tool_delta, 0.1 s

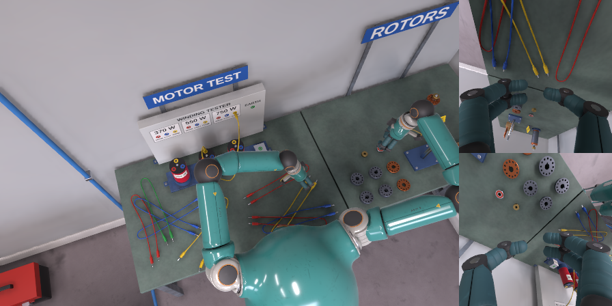R 525 1277 640, -21 98 3, -45 -7 -89, 22, tips 0 -20 129, 12 19 131, -12 19 131. L 230 1414 545, 37 93 5, -49 14 86, 22, tips 0 20 129, 12 -19 130, -12 -19 130. Base. Camera 1548, -5 90 43, 100 5 0

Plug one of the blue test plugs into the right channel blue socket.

R500500501500500500501t500500500i500500500m500500500 L488454536503509521500t500500500i500499500m500500500 B500500500
